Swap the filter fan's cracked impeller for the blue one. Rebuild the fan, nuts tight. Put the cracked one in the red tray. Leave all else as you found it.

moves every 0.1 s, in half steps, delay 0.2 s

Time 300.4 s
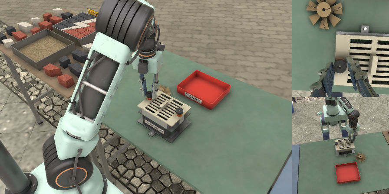C543 R492669440500600500592500461027e487556364

hold
R502500501500528500500
R502500501500576500500
R502500501498608499500
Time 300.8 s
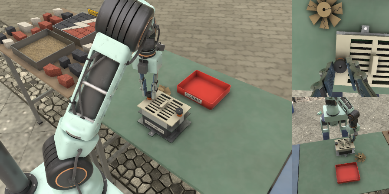C543 R492669440500600500591500459026e487556364

R502500501498620499500
R502500501498620499500
R502500501498620499500
R502500501498622499500
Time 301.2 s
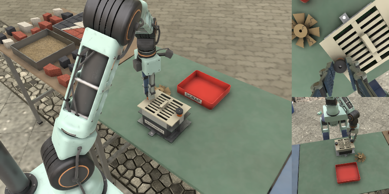C543 R492670440500600500536500407026e481554366

R502500501498620499500
R502500501498618499500
R502500501498618499500
R502500501498620499500
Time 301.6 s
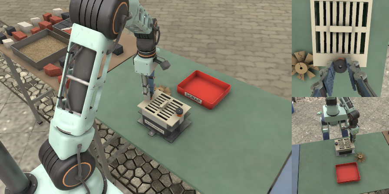C543 R492670440500600501449500414026e475552368

R500500500498620499500
R500500500497622501500
R500500500497622501500
R500500500497620501500
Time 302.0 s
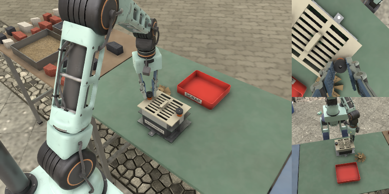C543 R493670440500600501401500486026e470551371

R500500500500620500500
R500500500500618500500
R500500500500620500500
R500500500500620500500
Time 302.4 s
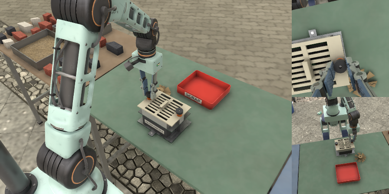C543 R493670440500600500428500569026e466551373

R500500500500620500500
R499500502498618499500
R499500502498620499500
R499500502500620500500
